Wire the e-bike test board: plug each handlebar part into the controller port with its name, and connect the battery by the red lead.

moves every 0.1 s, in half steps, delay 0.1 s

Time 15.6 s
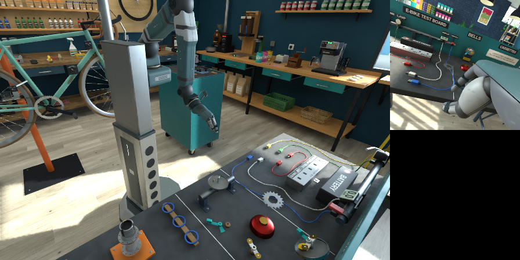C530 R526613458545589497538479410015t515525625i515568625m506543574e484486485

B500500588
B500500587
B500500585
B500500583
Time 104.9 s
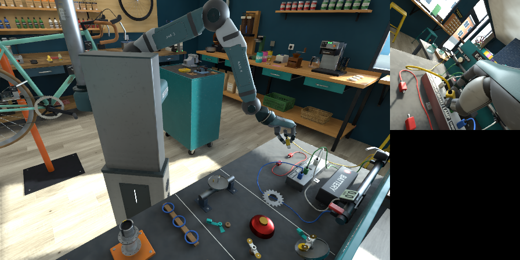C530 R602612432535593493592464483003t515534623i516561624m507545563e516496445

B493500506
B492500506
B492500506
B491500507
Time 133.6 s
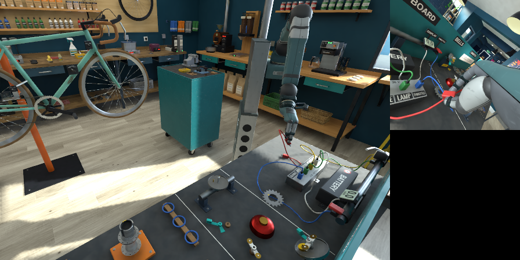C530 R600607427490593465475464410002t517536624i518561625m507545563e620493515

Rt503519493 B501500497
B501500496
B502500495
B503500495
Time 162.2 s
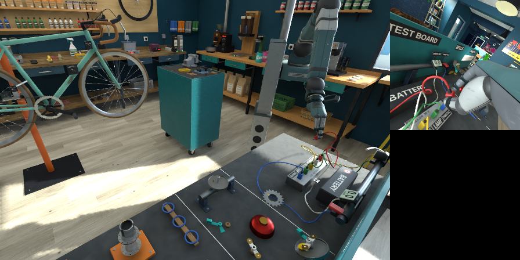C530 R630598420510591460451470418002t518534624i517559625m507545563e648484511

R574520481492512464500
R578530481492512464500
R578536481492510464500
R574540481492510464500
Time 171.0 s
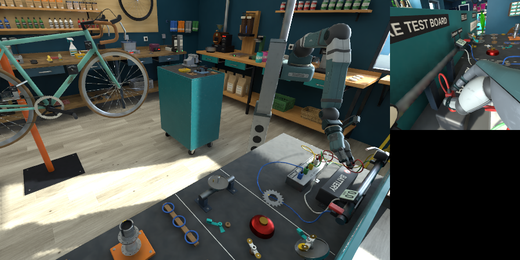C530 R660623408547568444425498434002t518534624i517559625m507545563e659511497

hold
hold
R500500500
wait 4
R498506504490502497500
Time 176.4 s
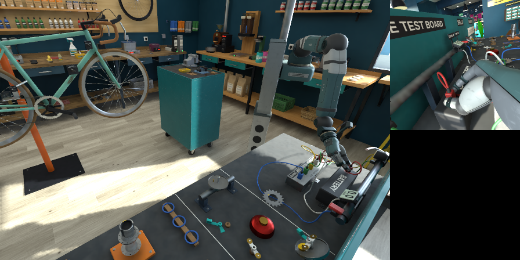C530 R660628408548558434423492437002t516535624i517559625m507545563e659521495

R500494500t501514495i501486494m500500502
R500494500t500501499i499498499m500499507
R500494500t500492500i498507500m500499506
R500494500502500501500t500491500i498508500m500499509
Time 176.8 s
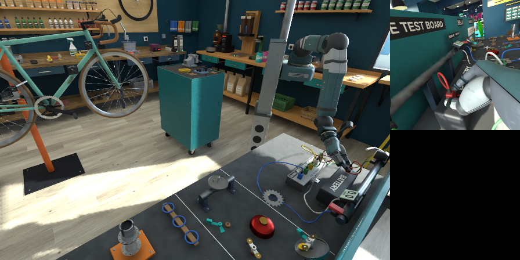C530 R660628408548558434423492437003t515534624i517560625m507544565e659520495

R501488498512498504500t501491501i499508500
R502480496521496507500t500496500i499504500
R500474496527494510500t500499500i500501500
R499478497527492510500t500501500
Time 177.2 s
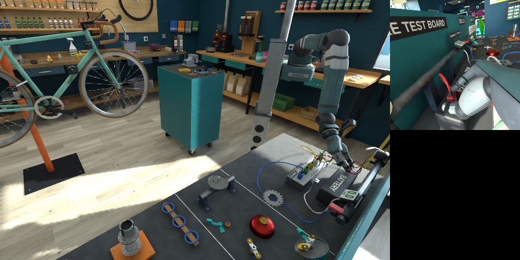C530 R660625408547566441425495434016t515525624i515568625m507543574e659513496

R501486498518496505500
R501494498508498502500
hold
hold
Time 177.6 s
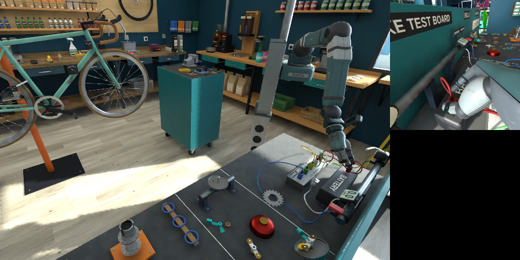C530 R660623408546573450427500432015t515526624i515568625m507543574e659509497

R498500504
R497500505t500505500i500496500
hold
Ri500496500
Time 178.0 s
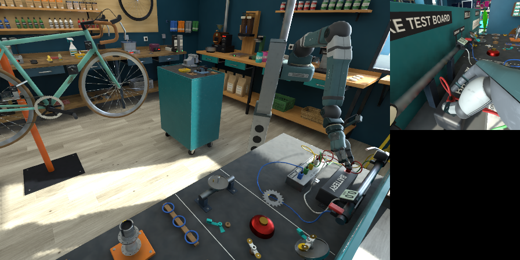C530 R660623408546573450427500432014t515526624i515568625m507543574e659509497

Rt500504500i500496500
Rt500504500i500496500
Ri501496500
Rt500504500i501496500
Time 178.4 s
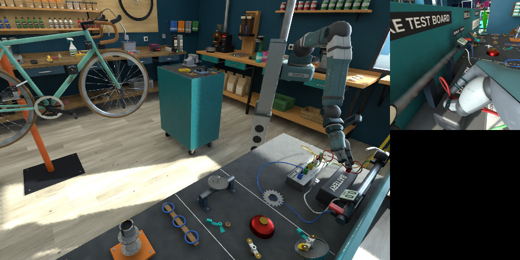C530 R660623409546573450427500432004t515533624i515562625m507543574e659509497

Rt500504500i501496500
Rt500504500i500496500
Rt500504500i500496500
Rt499504500i500496500
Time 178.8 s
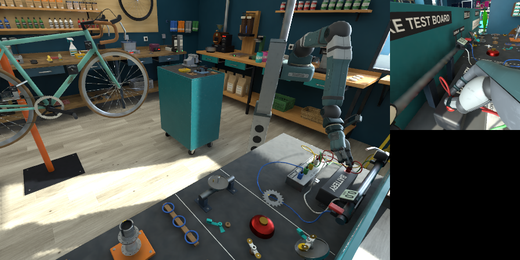C530 R660623409546573450427500432000t516537624i516558625m507543574e659509497

Rt500502500i499500500
Rt501509496i502490496m500500499
Rt502519492i504480491m500500497
Rt503528487i506471486
Rm500500497
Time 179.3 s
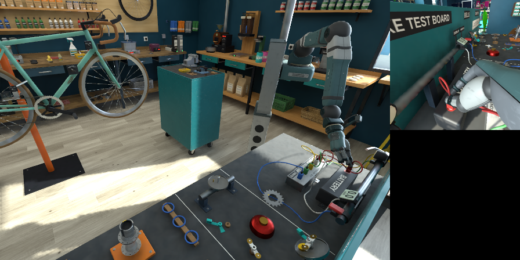C530 R660623409546573450427500432000t516539624i517555625m507543572e659509497

Rm500500497
Rm500500497
Rm500500497
Rm500500497
R503506499
R503512499m500500497
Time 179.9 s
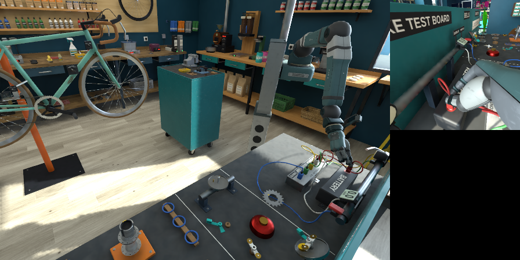C530 R660623408546573450427500432000t515539624i516554625m507543567e659509497

R502518501
R501522503
R503524504m500501498
R503526504
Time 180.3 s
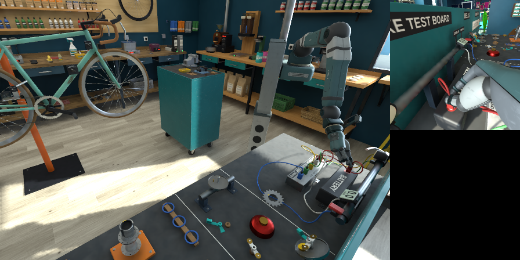C530 R660623408546572449427499432000t516539624i516554625m507543565e659510497

R503528504
R503530504
R503530504
hold
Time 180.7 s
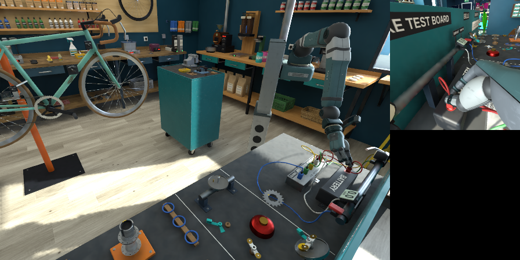C530 R660623409546572448427498432000t517539624i516555625m507544563e659510497

hold
R502518501t501523489i504477488
R502506501t500507496i502493496m500500502
R500500500t499488500i499512500m500499507
R499494502t498481501i498518500m499499510
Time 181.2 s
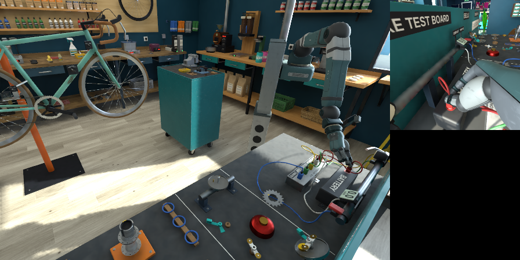C530 R660623409546573449427499432000t517540624i517555625m507544563e659509497

R489476512497502501500t498479501i497520500
R481454524496504500500t499487500i498512500m500500505
R478428524498502504500t500495500i499503500
R484408521500498509500t501500500
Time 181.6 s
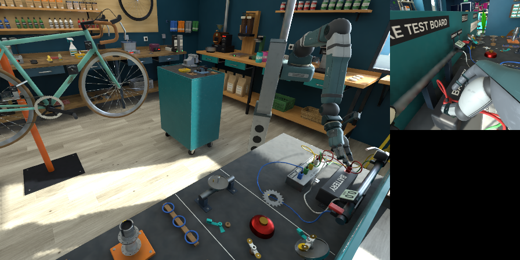C530 R657617412545572448425498433024t515520624i515575625m506543574e657501500

R490396524501494512500t500501500
R495398536501492514500t500501500
R505418559502488517500
R515442583503486520500
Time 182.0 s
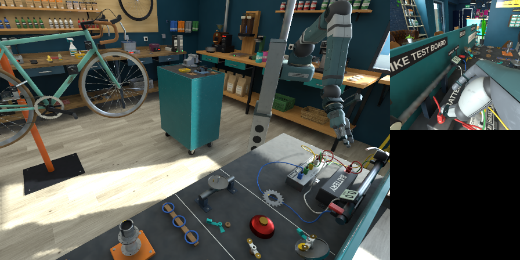C530 R655596418541576450429492430023t515520624i515574625m507543574e657482511

R523460596502484522500
R526468600502482522500
R524476595503484520500
R523480585504484518500
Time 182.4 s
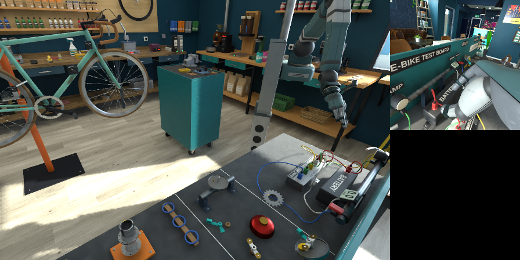C530 R658588438534583455439483422023t515520624i515574625m507543574e660470522

R517486561502488513500
R513490539502492508500
R507496517
R503500506
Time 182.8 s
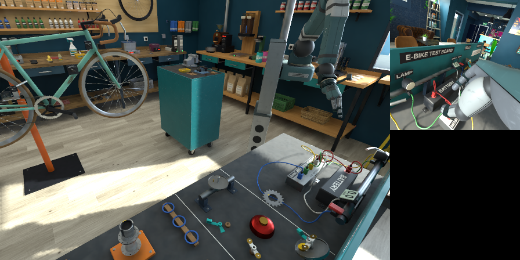C530 R661585450530586459446479418023t515520624i515574625m507543574e661465527

hold
hold
hold
hold
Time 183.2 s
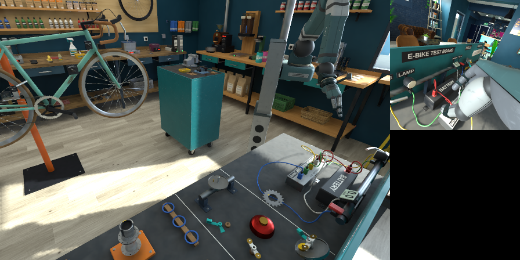C530 R661586450530586459447480418023t515520624i515574625m507543574e661465527

hold
hold
hold
hold
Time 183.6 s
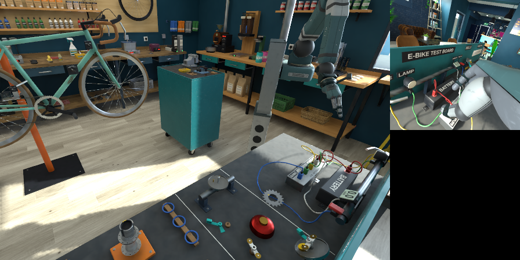C530 R661586450530586459447480418023t515520624i515574625m507543574e661465527

done
